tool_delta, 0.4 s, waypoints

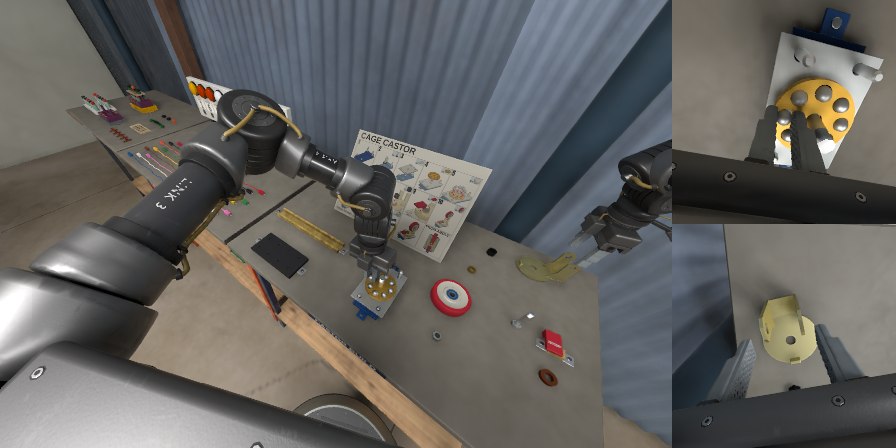R 656 488 364, 0 100 0, -38 0 -93, 60. L 98 549 331, 8 99 -7, 79 -10 -61, 15. Base. Camera 597, 0 72 70, 100 0 0

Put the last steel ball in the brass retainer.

R502500574 L499500500500500500497 B500500500
